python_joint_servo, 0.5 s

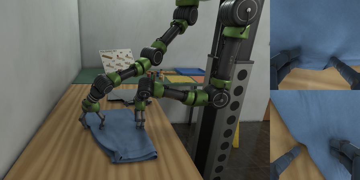R joints -29 46 32 -29 -52 -128, 683 72 819, -6 1 -100, -98 17 6, 59, tips 0 -39 145, 12 37 147, -12 37 147. L joints -11 -2 105 38 -91 103, 448 81 821, 5 1 -100, -4 -100 -1, 59, tips 0 39 146, 12 -38 146, -12 -38 146. Torso joints 645. Base. Camera 688 906 1312, -24 -91 -33, -97 24 4
right.servo_j([-0.507, 0.803, 0.561, -0.500, -0.905, -2.240])
right.gripper.move(0.059)
right.move_thumb(0.000, -0.039, 0.145)
right.move_index(0.012, 0.037, 0.147)
right.move_middle(-0.012, 0.037, 0.147)
left.servo_j([-0.200, -0.042, 1.824, 0.665, -1.595, 1.799])
left.gripper.move(0.059)
left.move_thumb(0.000, 0.039, 0.146)
left.move_index(0.012, -0.038, 0.146)
left.move_middle(-0.012, -0.038, 0.146)
torso.move(0.645)
base.move(0.000, 0.000, 0.000)

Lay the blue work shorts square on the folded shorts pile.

right.servo_j([-0.510, 0.782, 0.600, -0.495, -0.922, -2.247])
right.gripper.move(0.049)
right.move_thumb(0.000, -0.034, 0.145)
right.move_index(0.012, 0.033, 0.147)
right.move_middle(-0.012, 0.033, 0.147)
left.servo_j([-0.197, -0.043, 1.820, 0.670, -1.591, 1.793])
left.gripper.move(0.050)
left.move_thumb(0.000, 0.034, 0.146)
left.move_index(0.012, -0.033, 0.146)
left.move_middle(-0.012, -0.033, 0.147)
